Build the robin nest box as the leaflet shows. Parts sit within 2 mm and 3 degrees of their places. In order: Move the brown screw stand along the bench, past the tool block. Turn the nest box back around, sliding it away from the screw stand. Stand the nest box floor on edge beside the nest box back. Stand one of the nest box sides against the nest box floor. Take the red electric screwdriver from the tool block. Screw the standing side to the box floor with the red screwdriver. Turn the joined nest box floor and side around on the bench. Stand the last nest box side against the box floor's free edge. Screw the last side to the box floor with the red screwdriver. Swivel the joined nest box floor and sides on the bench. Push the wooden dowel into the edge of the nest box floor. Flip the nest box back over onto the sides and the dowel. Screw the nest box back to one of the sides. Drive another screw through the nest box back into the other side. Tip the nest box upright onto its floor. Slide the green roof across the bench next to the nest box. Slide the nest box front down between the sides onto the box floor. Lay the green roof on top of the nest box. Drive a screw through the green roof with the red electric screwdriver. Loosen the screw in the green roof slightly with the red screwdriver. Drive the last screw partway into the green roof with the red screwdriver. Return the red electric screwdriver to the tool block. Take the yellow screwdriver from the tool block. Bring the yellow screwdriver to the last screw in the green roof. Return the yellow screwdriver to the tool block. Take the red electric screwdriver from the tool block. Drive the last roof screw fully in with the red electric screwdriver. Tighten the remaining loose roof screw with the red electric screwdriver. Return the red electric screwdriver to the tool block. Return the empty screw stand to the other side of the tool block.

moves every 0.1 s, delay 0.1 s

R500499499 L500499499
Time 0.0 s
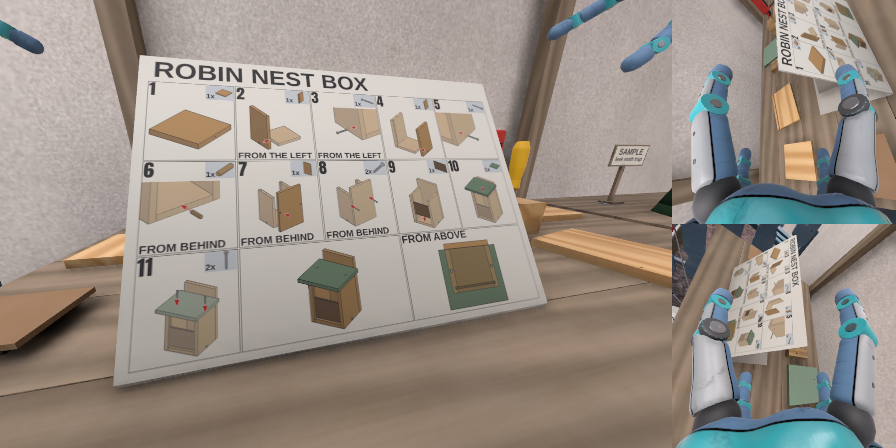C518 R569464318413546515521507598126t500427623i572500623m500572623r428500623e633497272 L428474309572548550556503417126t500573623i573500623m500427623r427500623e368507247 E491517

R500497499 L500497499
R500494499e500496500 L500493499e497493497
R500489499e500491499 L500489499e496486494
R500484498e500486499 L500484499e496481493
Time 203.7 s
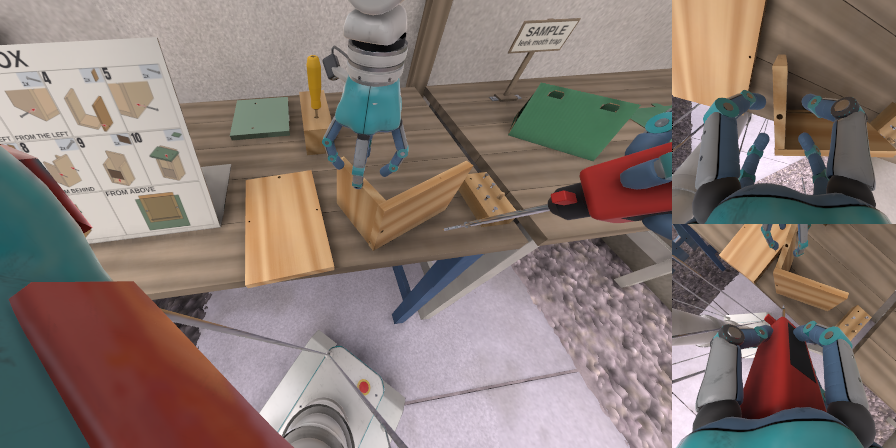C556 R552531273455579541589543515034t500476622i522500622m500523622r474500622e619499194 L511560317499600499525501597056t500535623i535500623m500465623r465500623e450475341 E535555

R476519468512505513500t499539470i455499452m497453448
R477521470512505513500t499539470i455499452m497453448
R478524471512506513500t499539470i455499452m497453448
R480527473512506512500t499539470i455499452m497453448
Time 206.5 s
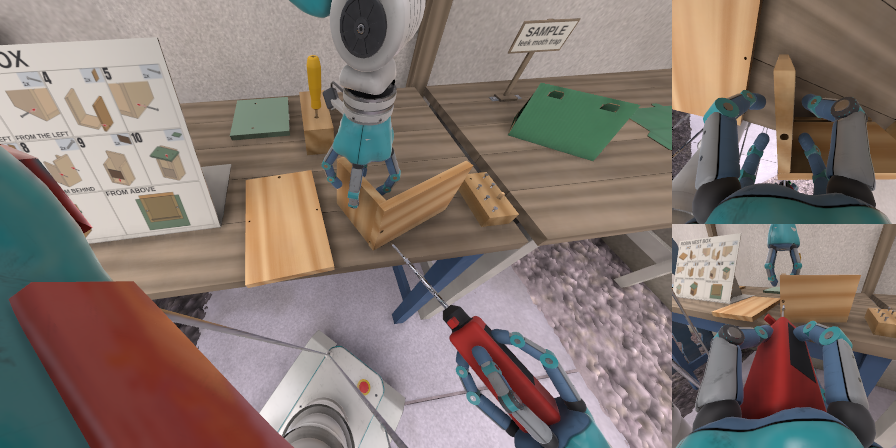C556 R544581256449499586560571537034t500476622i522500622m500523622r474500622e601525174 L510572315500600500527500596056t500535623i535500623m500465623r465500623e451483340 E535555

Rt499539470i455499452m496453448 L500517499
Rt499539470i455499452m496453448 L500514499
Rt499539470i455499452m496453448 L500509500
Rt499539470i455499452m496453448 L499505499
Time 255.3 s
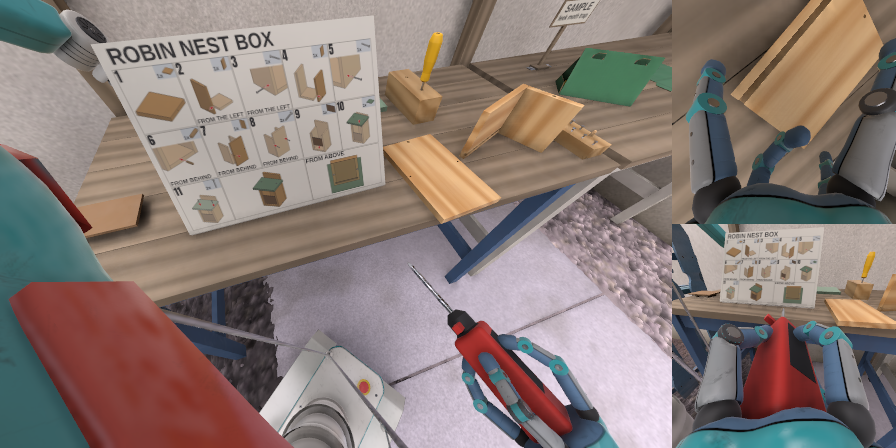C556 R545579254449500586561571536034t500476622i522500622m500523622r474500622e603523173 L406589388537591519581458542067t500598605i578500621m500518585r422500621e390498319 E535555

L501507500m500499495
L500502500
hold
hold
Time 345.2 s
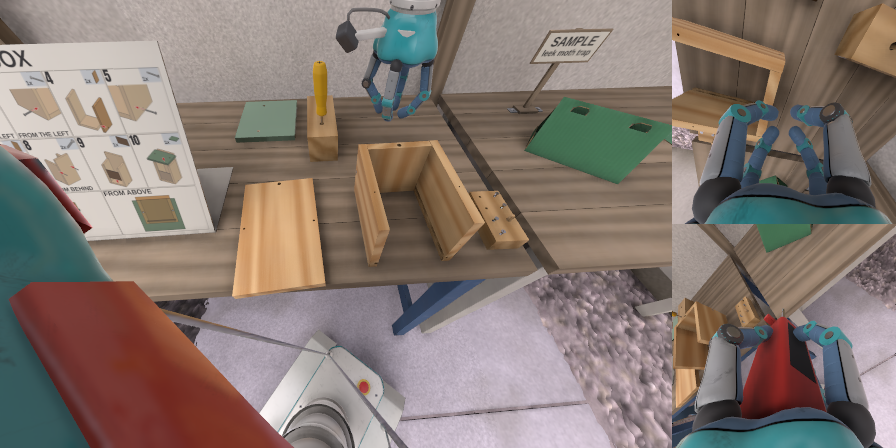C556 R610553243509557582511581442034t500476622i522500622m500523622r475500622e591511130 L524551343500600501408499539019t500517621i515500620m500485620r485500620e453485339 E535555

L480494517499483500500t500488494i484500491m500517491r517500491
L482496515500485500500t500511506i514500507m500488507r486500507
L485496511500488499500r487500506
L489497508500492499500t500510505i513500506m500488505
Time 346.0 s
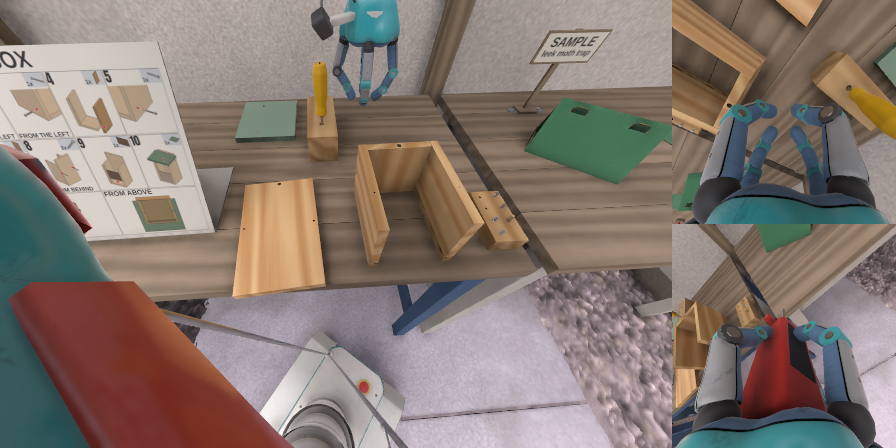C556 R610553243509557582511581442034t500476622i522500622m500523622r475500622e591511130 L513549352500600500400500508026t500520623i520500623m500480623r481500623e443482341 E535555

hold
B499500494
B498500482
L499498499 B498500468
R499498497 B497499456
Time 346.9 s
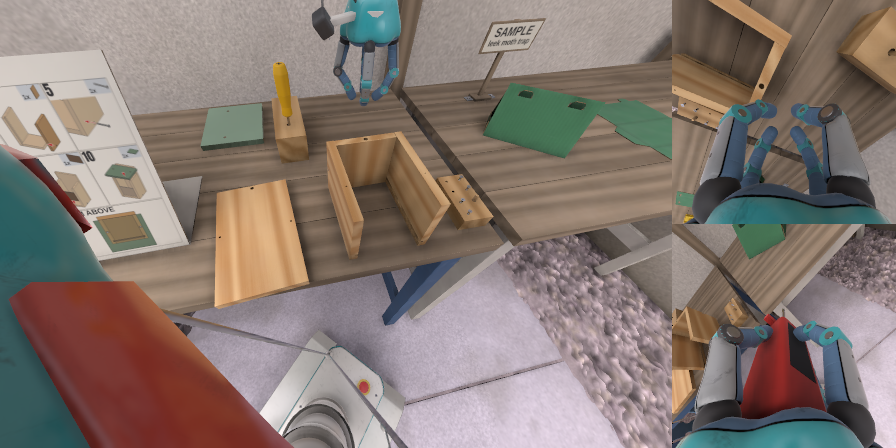C556 R610553243509557581511581442034t500476622i522500622m500523622r475500622e589510127 L514549352500600500400500509026t500520623i520500623m500480623r480500623e446482342 E535555

L500499499 B494492418
B494490417
B493488418
R500498499 B493486422
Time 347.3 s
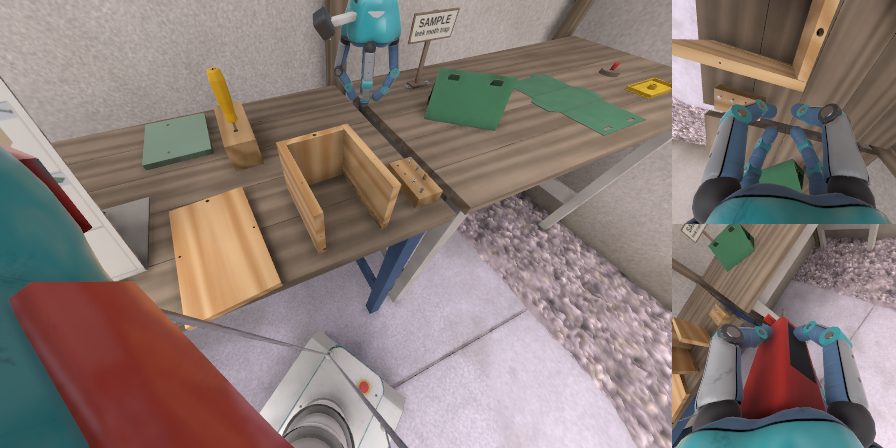C556 R610553243509557582511581442034t500476622i522500622m500523622r475500622e589510127 L514549352500600500400500509026t500520623i520500623m500480623r480500623e446482342 E535555

B494484429
B494482438
B494480450
R499498501 B495479461
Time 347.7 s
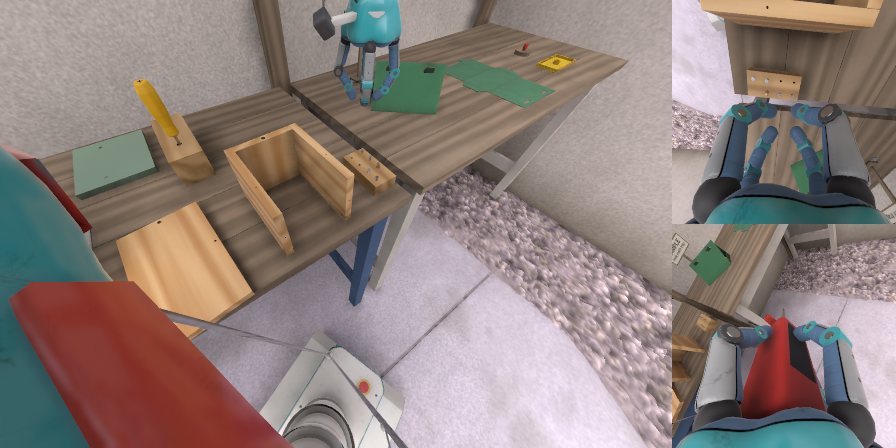C556 R610553243509557582511581442034t500476622i522500622m500523622r475500622e590510128 L514549352500600500400500509026t500520623i520500623m500480623r480500623e445482342 E535555

L498499500 B496477475
R500499501 B496476491
R500498501
L498498499500500500500
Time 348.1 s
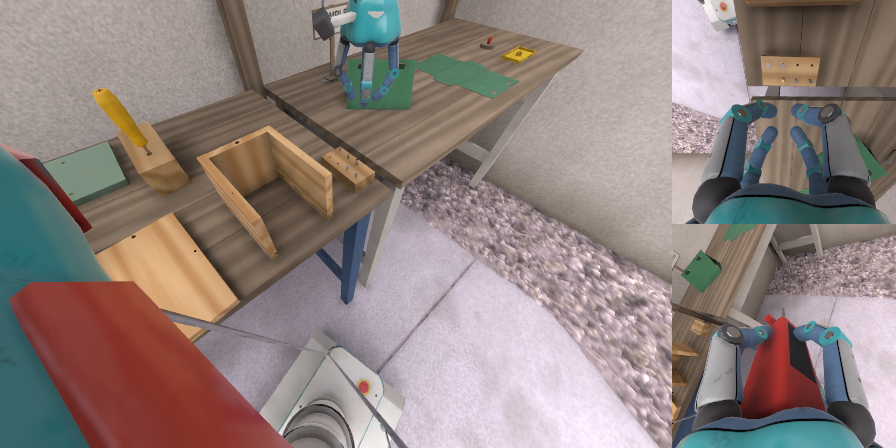C556 R610553243509557582511581442034t500476622i522500622m500523622r475500622e591510129 L514549352500600500400500509026t500520623i520500623m500480623r480500623e443482341 E535555

hold
hold
hold
hold
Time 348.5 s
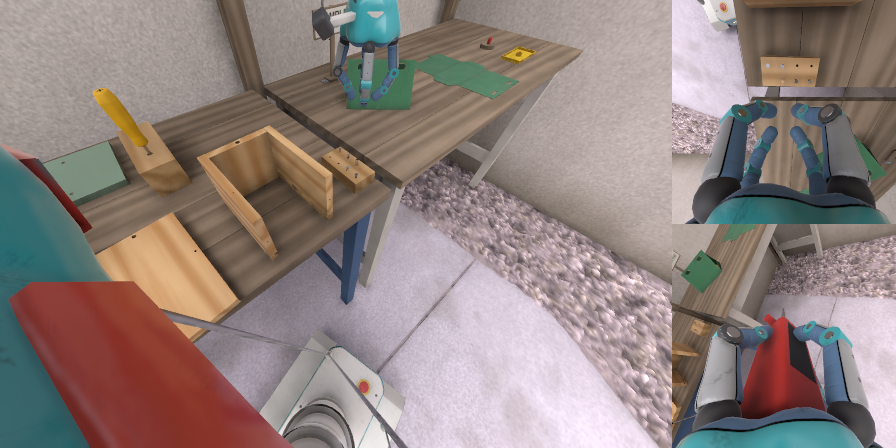C556 R610553243509557582511581442034t500476622i522500622m500523622r475500622e591511130 L514549352500600500400500509026t500520623i520500623m500480623r480500623e443482341 E535555

hold
L499505499 B500500500
L499512499
L498525500
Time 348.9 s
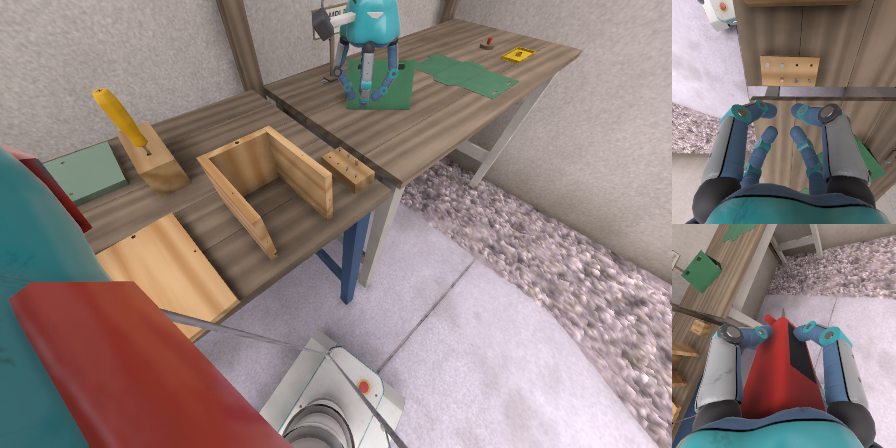C555 R610553243509557582511581442034t500476622i522500622m500523622r474500622e592511130 L514550352500600500400500509026t500520623i520500623m500480623r480500623e443483342 E535555

R499498497 L498532497500501500500
L497533494
L498533496
L498527500
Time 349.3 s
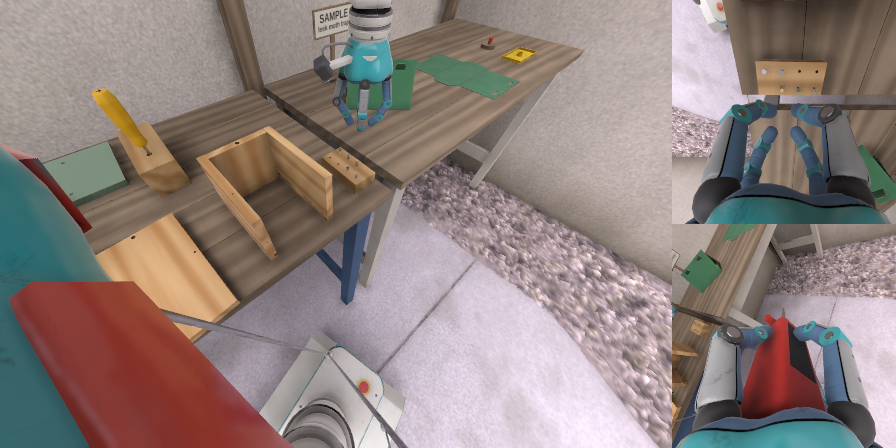C555 R610553243509557582511581442034t500476622i522500622m500523622r474500622e591510130 L513563351500600500400500510026t500520623i520500623m500480623r480500623e445490339 E535555

L498518501
R500498500 L498508499
R498497499 L497501498
L498498499
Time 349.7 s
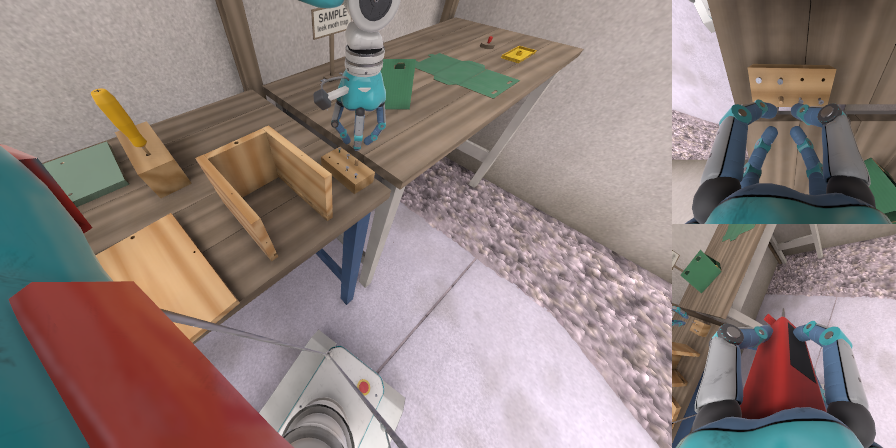C556 R610553243509557582511581442034t500476622i522500622m500523622r475500622e591510130 L513572351500600500400500510026t500520623i520500623m500480623r480500623e445494337 E535555

hold
hold
hold
hold
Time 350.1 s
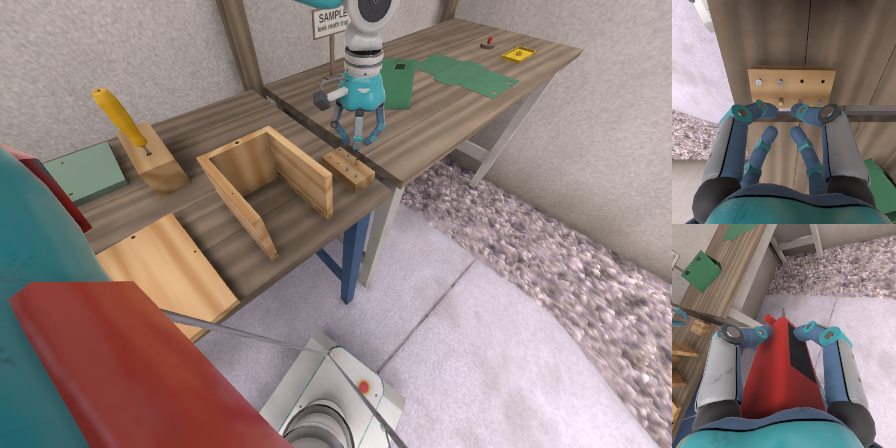C556 R610553243509557582511581442034t500476622i522500622m500523622r475500622e591510129 L512572351500600500400500509026t500520623i520500623m500480623r480500623e445494337 E535555

hold
L500498500
hold
hold
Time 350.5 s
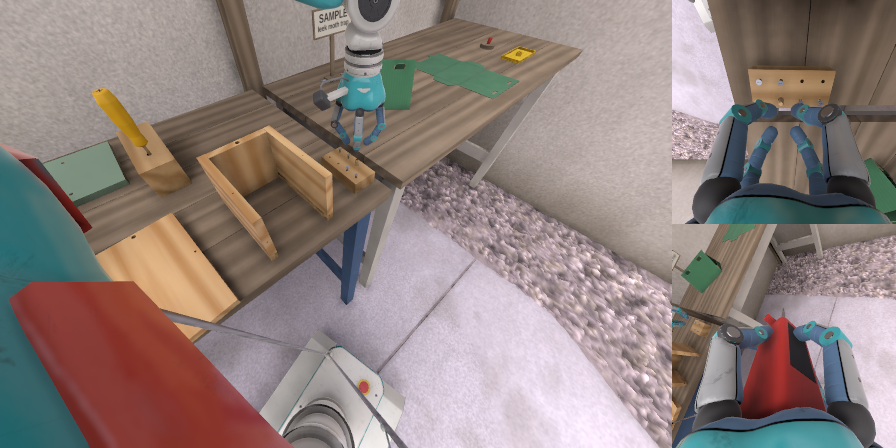C556 R610553243509557582511581442034t500476622i522500622m500523622r475500622e591511130 L512572351500600500400500509026t500520623i520500623m500480623r480500623e445494337 E535555

L499498499
L499500499
L500503499
L501508498
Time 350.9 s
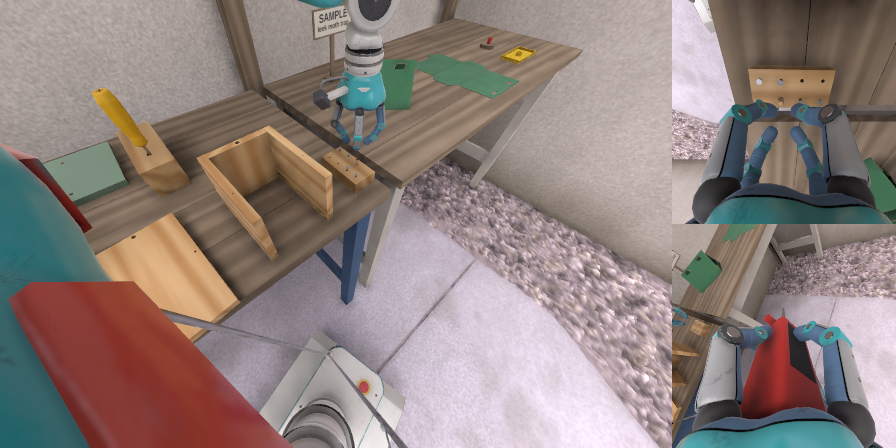C556 R610553243509557582511581442034t500476622i522500622m500523622r474500622e591510130 L512572351500600500400500509026t500520623i520500623m500480623r480500623e445494337 E535555

L502512497501500500500
L502516498
L501518498
L500517498
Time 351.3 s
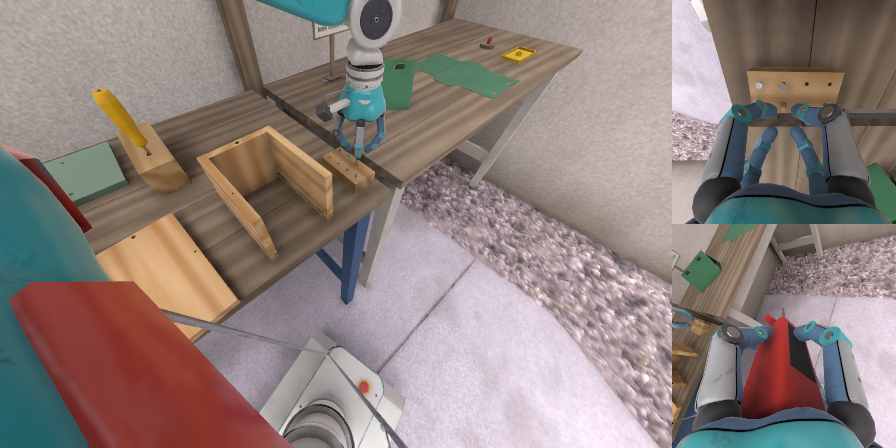C556 R610553243509557582511581442034t500476622i522500622m500523622r474500622e591510130 L513578350500600500400500509026t500520623i520500623m500480623r480500623e447498335 E535555

L500513499
L500509499
L499506500
hold
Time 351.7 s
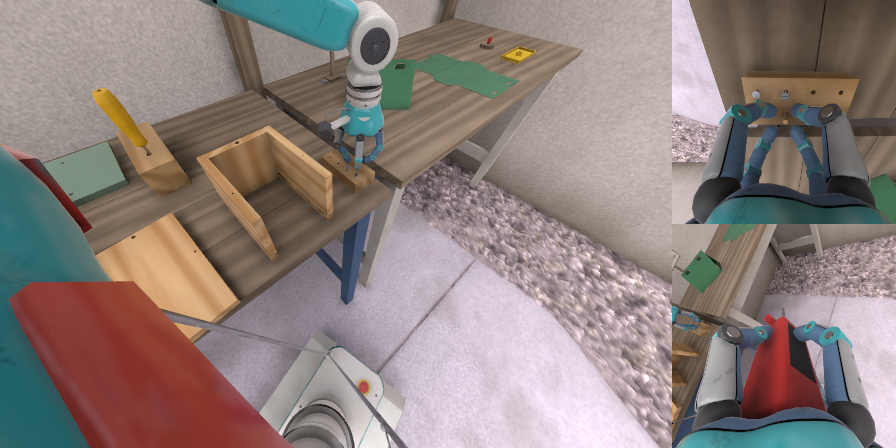C556 R610553243509557582511581442034t500476622i522500622m500523622r475500622e591510130 L513584350500600500400500509026t500520623i520500623m500480623r480500623e449501333 E535555

L500500499
L500499499
hold
hold
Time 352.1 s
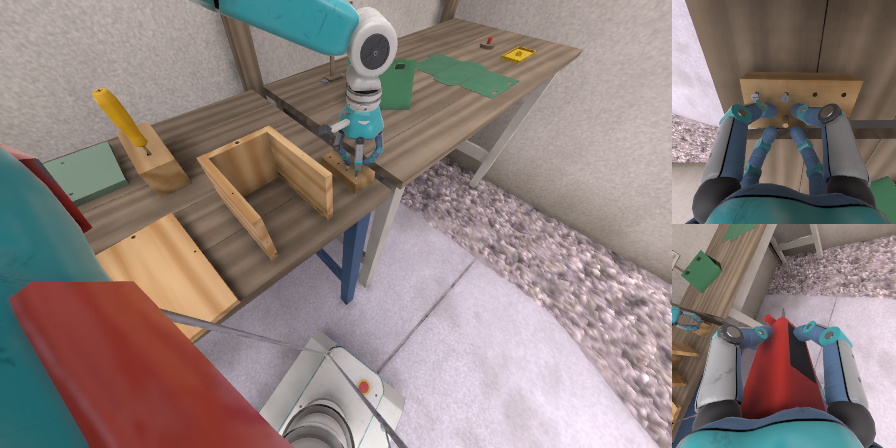C556 R610553243509557582511581442034t500476622i522500622m500523622r475500622e591510130 L513584350500600500400500509026t500520623i520500623m500480623r480500623e449501333 E535555

L499498500t500495500i496500500m500505500r504500500
L499498501
Lt500495500i495500500m500505500r505500500
Lt500495500i495500500m500505500r505500500
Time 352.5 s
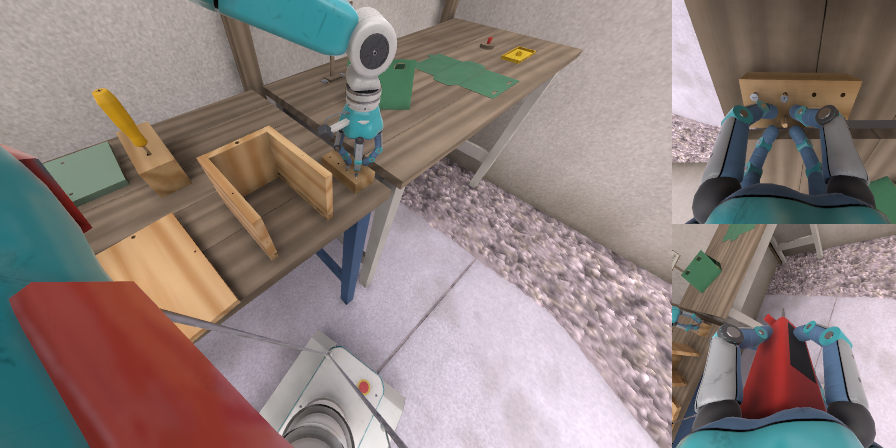C556 R610553243509557582511581442034t500476622i522500622m500523622r474500622e591510130 L513584350500600500400500509020t500516623i518500623m500483623r483500623e449501333 E535555

Lt500495500i495500500m500505500r505500500
Lt500495500i495500500m500505500r505500500
L499499499t500495500i495500500m500506500r505500500
Lt500495500i495500500m500506500r505500500
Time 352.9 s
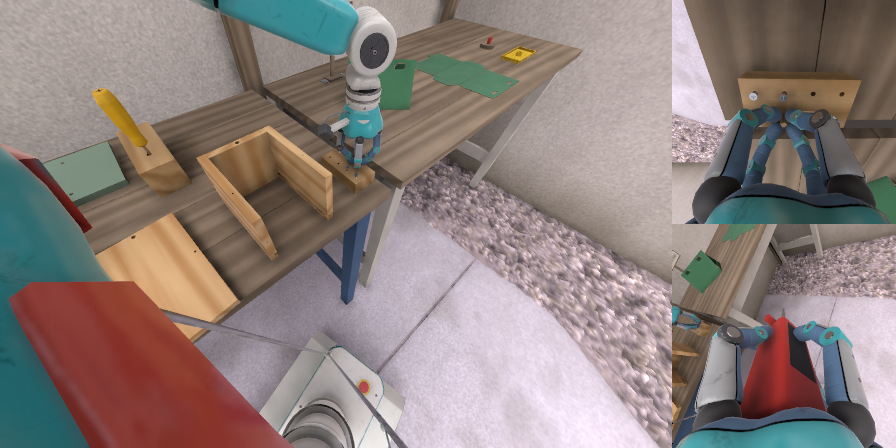C556 R610553243509557582511581442034t500476622i522500622m500523622r475500622e591510130 L513584350500600500400500509009t500511623i512500623m500488623r488500623e449501333 E535555

Li495500500m500504500r505500500
Lt500500499i499500500m500501499
Lt500491494i489500493m500514492r511500493
Lt500484490i479500485m500524484r521500485
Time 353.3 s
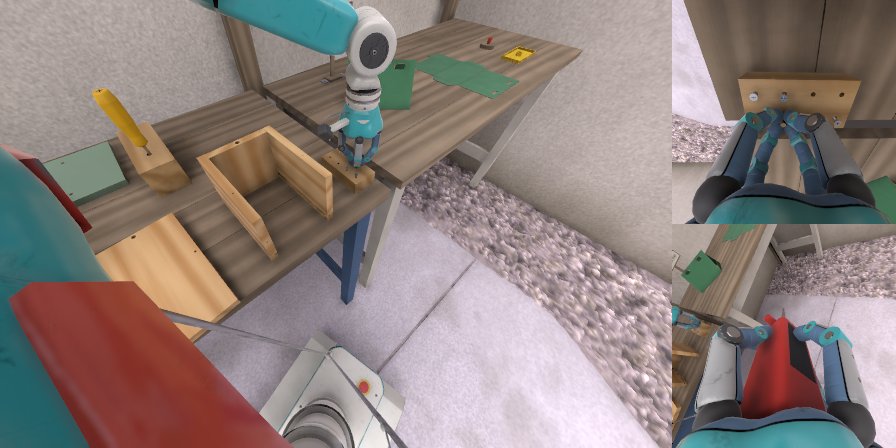C556 R610553243509557582511581442034t500476622i522500622m500523622r475500622e591511130 L513584350500600500400500509005t500509624i510500624m500490624r491500624e449501333 E535555

Lt500479486i472500478m500530477r527500478
hold
Li473500480r526500480
L500496500
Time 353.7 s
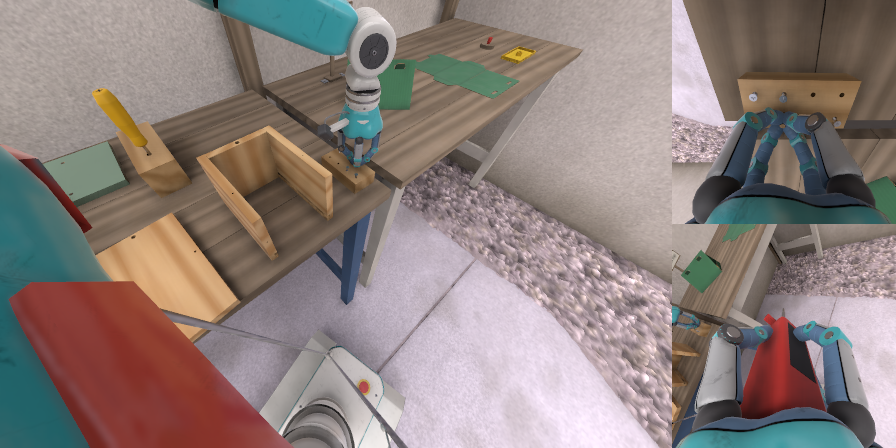C556 R610553243509557582511581442034t500476622i522500622m500523622r475500622e591510130 L513584350500600500400500509001t500506623i508500623m500491624r493500622e449501333 E535555

L500492500
L500487500
L499484499
L499482499e497488506
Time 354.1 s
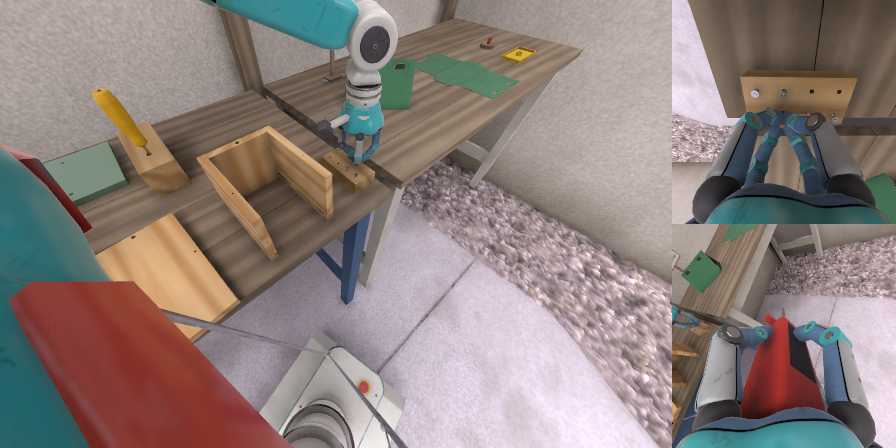C556 R610553243509557582511581442034t500476622i522500622m500523622r475500622e591510130 L513581350500600500400500510001t500506623i508500623m500491624r493500622e447499335 E535555

L499482499
L500486500
L500491499
hold
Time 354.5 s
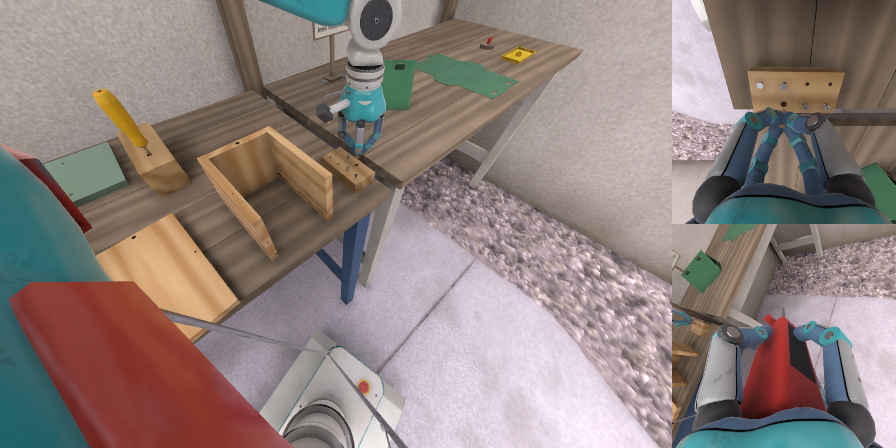C556 R610553243509557582511581442034t500476622i522500622m500523622r475500622e591511130 L513575350500600501400500509001t500506623i508500623m500491624r493500622e446495336 E535555

L499497500
hold
hold
L495496498
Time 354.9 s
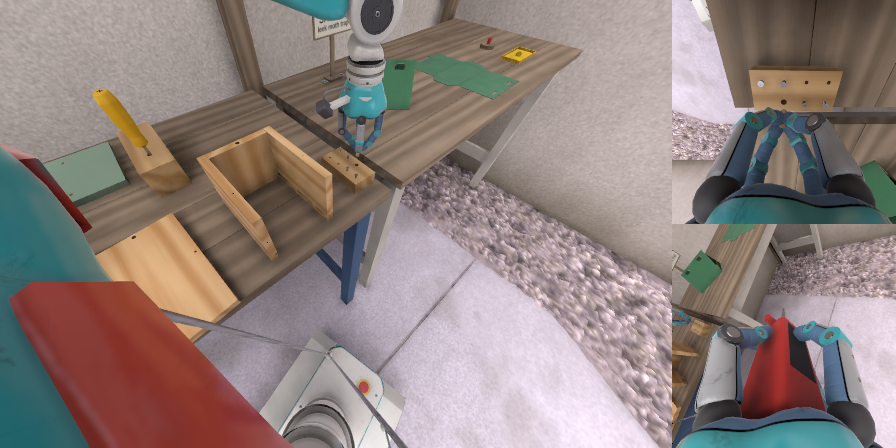C556 R610553243509557582511581442034t500476622i522500622m500523622r475500622e591511130 L513574350500600500400500509001t500506623i508500623m500491624r493500622e446495336 E535555

L489493497
L480488497t500482488i473499480m501530477r525499481
L472482495
L465476494
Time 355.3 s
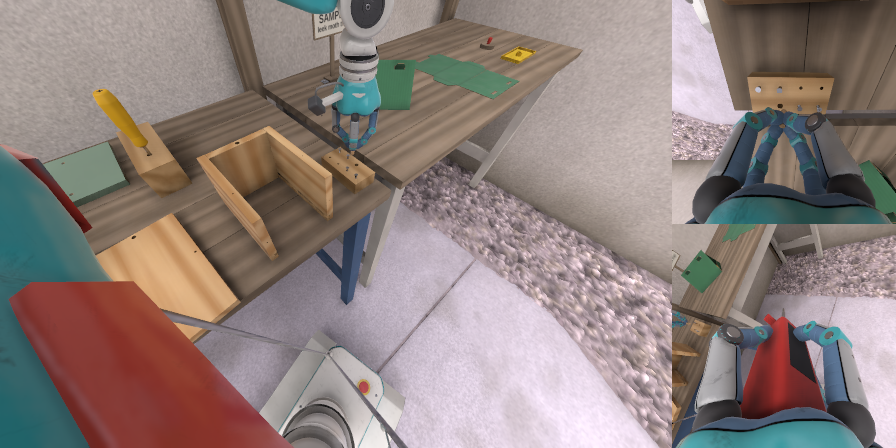C556 R610553243509557582511581442034t500476622i522500622m500523622r475500622e591511130 L507571349500600501400500509001t500506623i508500623m500491624r493500622e437492338 E535555

R500498499 L461472493
L459469493
L459468492499500501500
L459468492
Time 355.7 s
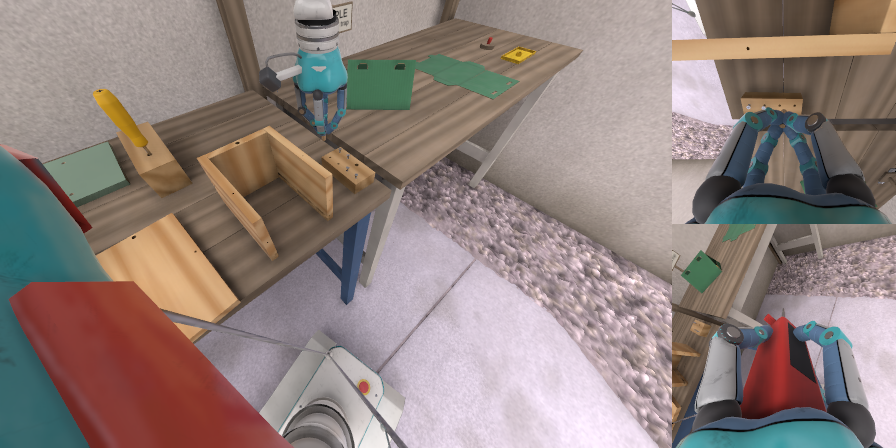C556 R610553243509557582511581442034t500476622i522500622m500523622r475500622e591510130 L491559347500600501400500509001t500506623i508500623m500491624r493500622e419483339 E535555

L458469493
L457473493500499500500
L456480492i473499480m501530476r525499481
L457491492i473499480m501530476r525499481
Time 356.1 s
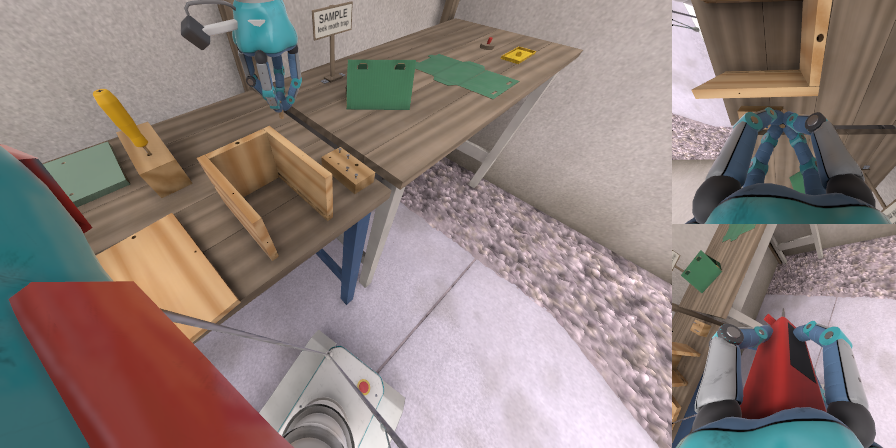C556 R610553243509557582511581442034t500476622i522500622m500523622r475500622e591510130 L475548345500600500400500509001t500506623i508500623m500491624r493500622e406474336 E535555

L461502493499499501500i473499479m501530476r525499481
L468512495i473499480m501530477r525499481
L476518496i473499480m501530477r525499481
L484517497i473499480m501530477r525499481
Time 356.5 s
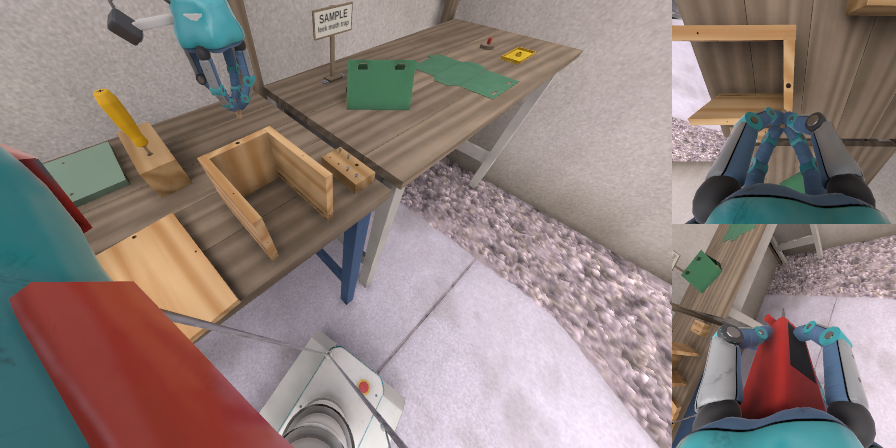C556 R610553243509557582511581442034t500476622i522500622m500523622r475500622e592510130 L459548342499600500400499508001t500506623i508500623m500492623r493500622e393467330 E535555

L491512499i473499479m501530476r525499481
L496506499i473499479m501530476r525499481
Li473499479m501530476r525498481
Li473498479m501530476r525498481
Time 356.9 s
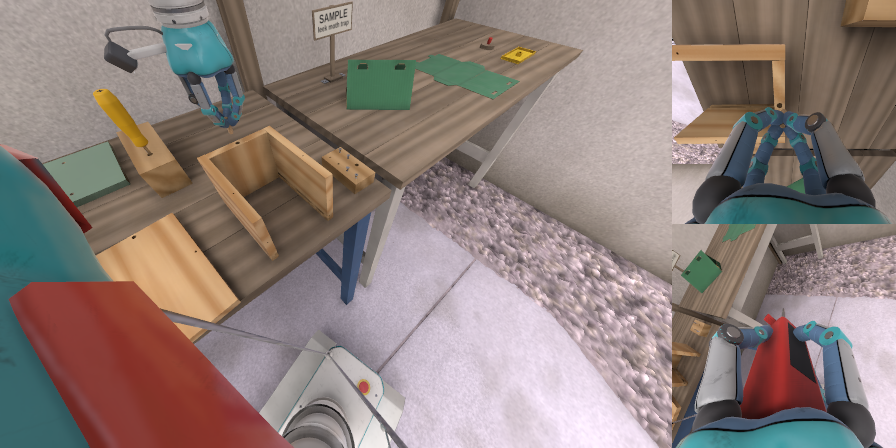C556 R610553243509557582511581442034t500476622i522500622m500523622r475500622e591510130 L454554342499600500400499508001t500506623i508500623m500492623r493500622e391468328 E535555

Li473498479m501530476r525498481
Li473498479m501530476r525498481
L501500499i473498479m501530476r525498481
L502502499i473498479m501530476r525498481
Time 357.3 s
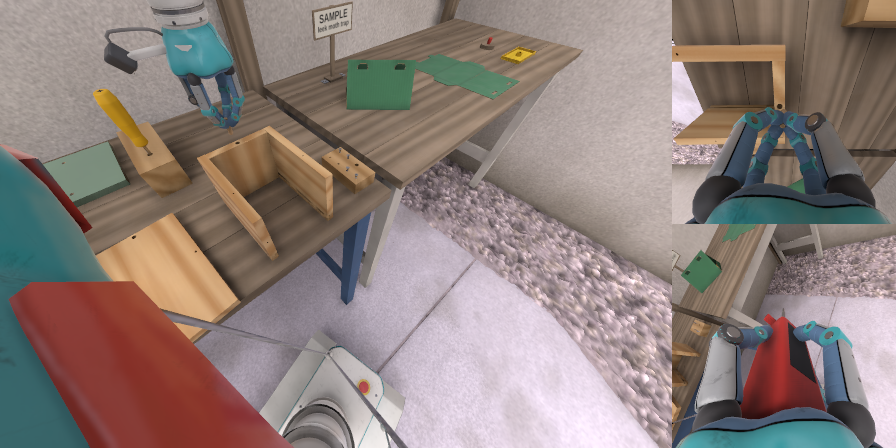C556 R610553243509557582511581442034t500476622i522500622m500523622r475500622e591510130 L454554341499600500400499508001t500506623i508500623m500492623r493500622e391468328 E535555

L502504499i473498479m501530476r525498481
L502505498i473498479m501530476r525498481
L502505498t501482488i473498479m501530476r525498481
L502504499t501482488i473498479m501530476r525498481
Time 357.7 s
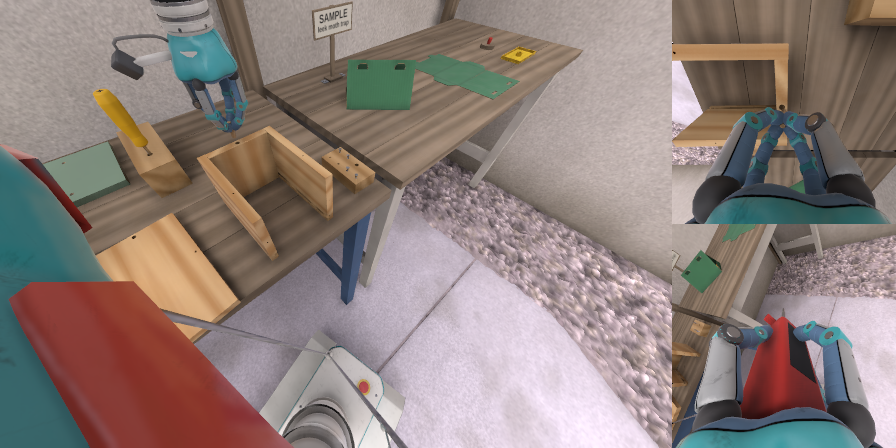C556 R610553243509557582511581442034t500476622i522500622m500523622r475500622e591510130 L455557341499600500400499508001t500506623i508500623m500492623r493500622e392470329 E535555

L501502500t501482488i473498479m502530476r525498481
L500501500t501482488i473498479m502530476r525498481
Lt501482488i473498479m502530476r525498481
L499499499t501482488i473498479m502530476r525498481
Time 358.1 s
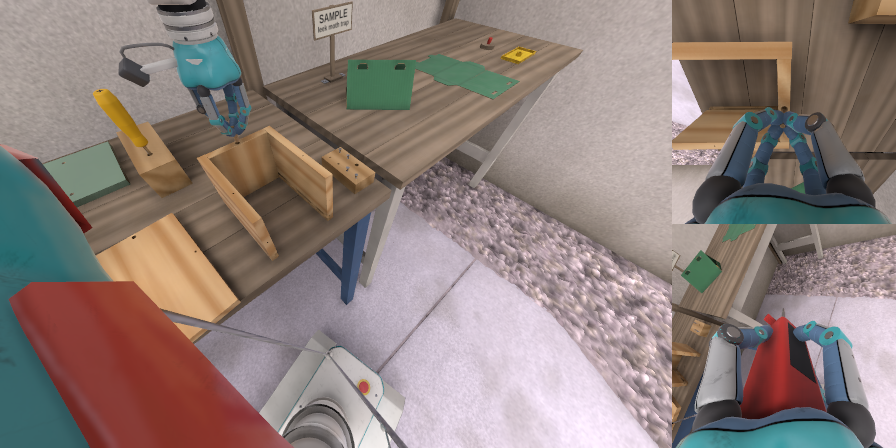C556 R610553243509557582511581442034t500476622i522500622m500523622r475500622e591510130 L455558341499600500400499508001t500506623i508500623m500492623r493500622e392471329 E535555

Lt501482488i473498479m502530476r525498481
Lt501482488i473498479m502530476r525498481
Lt501482488i473498479m502530475r525498481
L499499500t501482488i473498479m502530475r525498481
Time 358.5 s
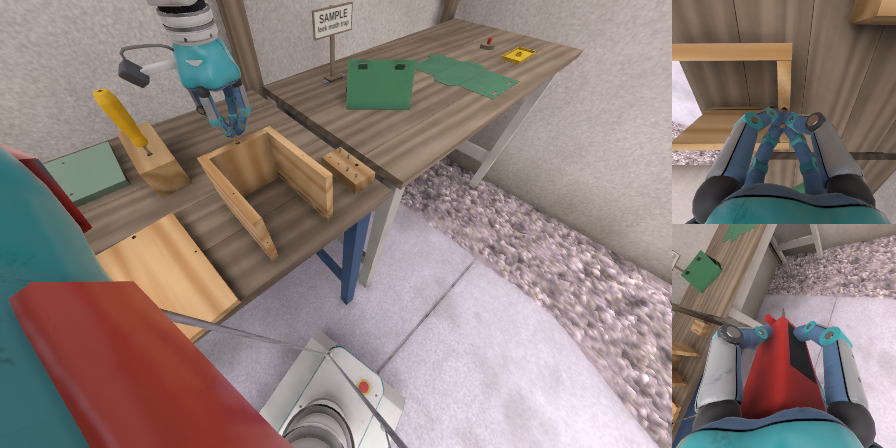C556 R610553243509557582511581442034t500476622i522500622m500523622r475500622e591510130 L455558341499600500400499508001t500506623i508500623m500492623r493500622e392471329 E535555

L499500500t501482488i473498479m502530476r525498481
L499501500t501482488i473498479m502530476r525498481
L500503500t501482488i473498479m502530476r525498481
L500504500t501482488i473498479m502530476r525498481
